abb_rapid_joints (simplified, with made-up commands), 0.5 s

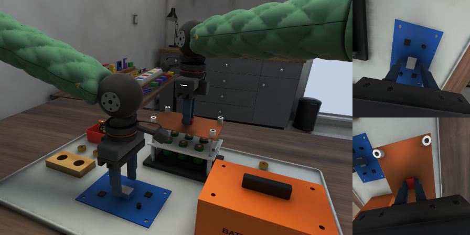R joints 103 29 -105 85 -78 82 -36, 886 -95 150, 0 1 -100, 100 0 0, 18. L joints 105 25 -114 109 -83 69 -10, 690 -15 46, 0 0 -100, -100 0 0, 50. Torso joints 517. Camera 333 -270 389, 86 33 -38, 38 -93 5
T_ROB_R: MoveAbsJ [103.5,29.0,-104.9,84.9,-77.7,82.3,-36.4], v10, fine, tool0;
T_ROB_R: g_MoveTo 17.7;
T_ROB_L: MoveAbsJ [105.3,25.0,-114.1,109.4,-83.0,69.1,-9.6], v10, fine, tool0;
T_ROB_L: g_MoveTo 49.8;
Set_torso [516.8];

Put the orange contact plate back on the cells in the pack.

T_ROB_R: MoveAbsJ [103.1,29.2,-104.7,84.9,-77.9,82.1,-36.5], v20, fine, tool0;
T_ROB_R: g_MoveTo 10.6;
